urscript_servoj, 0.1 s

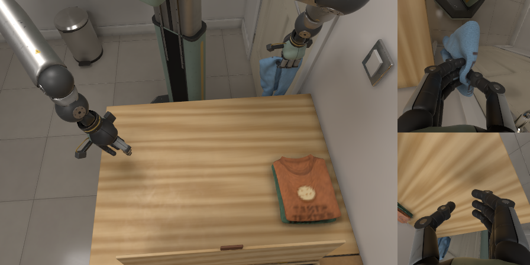R joints 88 -13 -113 67 -54 15 -99, 467 209 134, -11 26 -96, 6 -96 -27, 32, tips 0 -26 145, 23 24 146, 0 24 147, -23 24 146. L joints -35 109 -101 125 31 -2 115, -150 470 133, -23 -18 -96, -76 -59 29, 3, tips 0 11 144, 23 -6 145, 0 -10 146, -23 -6 145. Torso joints 858. Base. Camera 616 627 925, -37 -28 -88, -57 82 -2
servoj([1.5421, -0.2337, -1.9683, 1.1774, -0.9377, 0.2583, -1.7307]) # right
rq_move(190) # right
set_thumb([0.000, -0.026, 0.145]) # right
set_index([0.023, 0.024, 0.146]) # right
set_middle([0.000, 0.024, 0.147]) # right
set_ring([-0.023, 0.024, 0.146]) # right
servoj([-0.6077, 1.9106, -1.7714, 2.1886, 0.5396, -0.0310, 2.0040]) # left
rq_move(248) # left
set_thumb([0.000, 0.011, 0.144]) # left
set_index([0.023, -0.006, 0.145]) # left
set_middle([0.000, -0.010, 0.146]) # left
set_ring([-0.023, -0.006, 0.145]) # left
set_torso([0.858])
set_base([0.000, 0.000, 0.0000])

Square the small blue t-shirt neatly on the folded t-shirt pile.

set_index([0.023, 0.023, 0.147]) # right
set_ring([-0.023, 0.025, 0.146]) # right
servoj([-0.5909, 1.8851, -1.6821, 2.1411, 0.3996, -0.0128, 2.0664]) # left
rq_move(255) # left
set_thumb([0.000, 0.008, 0.142]) # left
set_index([0.023, -0.005, 0.145]) # left
set_middle([0.000, -0.006, 0.145]) # left
set_base([0.000, 0.000, -0.0005])
